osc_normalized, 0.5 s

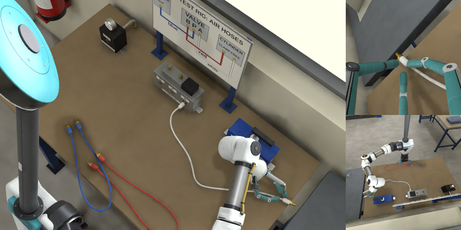R 714 -565 41, 19 -73 -66, -17 64 -75, 18, tips 0 -16 198, 13 7 198, -13 8 197. Base. Camera 82 -546 1556, 36 28 -89, 66 -75 3

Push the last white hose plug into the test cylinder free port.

[0.013, -0.044, -0.118, -0.004, -0.003, -0.001, 0.85, 0.000, 0.023, 0.013, -0.015, -0.006, 0.011, 0.005, -0.004, 0.014, 0.000, 0.000, 0.000]
